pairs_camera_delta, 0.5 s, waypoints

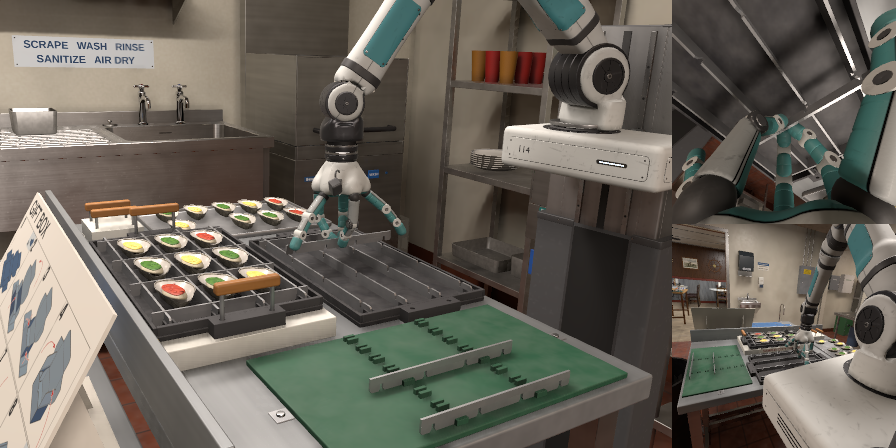R 9 30 1180, -1 97 23, -50 -21 84, 1, tips 0 -5 145, 111 -36 129, 6 8 144, -6 8 143, -111 -36 130. Base. Camera 377, 3 -96 -26

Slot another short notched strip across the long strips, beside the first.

position x=+0 y=+24 z=+6 rotation rx=-1.7 ry=+0.9 rz=-1.8 grip=-1 thumb thumb_x=+0 thumb_y=+16 thumb_z=-11 index index_x=+0 index_y=+0 index_z=+0 middle middle_x=-7 middle_y=-9 middle_z=-7 ring ring_x=+6 ring_y=-9 ring_z=-7 little little_x=-1 little_y=+0 little_z=-1
